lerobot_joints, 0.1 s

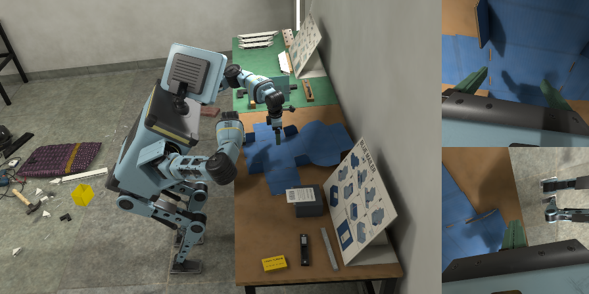R joints 150 38 -92 127 -68 89 -1, 390 -124 115, 0 1 -100, -100 1 0, 0. L joints 144 12 -101 73 107 -87 61, 597 41 82, 1 0 -100, 3 -100 0, 110. Torso joints 232. Base. Camera 488 -1554 1326, -9 78 -63, 99 1 -12
{"right_j1.pos": 150.5, "right_j2.pos": 37.7, "right_j3.pos": -92.0, "right_j4.pos": 126.5, "right_j5.pos": -67.9, "right_j6.pos": 88.6, "right_j7.pos": -1.2, "right_grip.pos": 0, "left_j1.pos": 143.7, "left_j2.pos": 12.0, "left_j3.pos": -101.2, "left_j4.pos": 73.4, "left_j5.pos": 107.2, "left_j6.pos": -87.0, "left_j7.pos": 61.1, "left_grip.pos": 100, "t1.pos": 231.7, "forward.pos": 0.0, "left.pos": 0.0, "turn_left.pos": 0.0}

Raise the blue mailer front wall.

{"right_j1.pos": 150.5, "right_j2.pos": 37.7, "right_j3.pos": -92.0, "right_j4.pos": 126.5, "right_j5.pos": -68.0, "right_j6.pos": 88.6, "right_j7.pos": -1.2, "right_grip.pos": 5, "left_j1.pos": 139.4, "left_j2.pos": 11.9, "left_j3.pos": -102.5, "left_j4.pos": 74.9, "left_j5.pos": 104.3, "left_j6.pos": -83.1, "left_j7.pos": 66.9, "left_grip.pos": 100, "t1.pos": 231.7, "forward.pos": 0.1, "left.pos": 0.0, "turn_left.pos": 0.0}
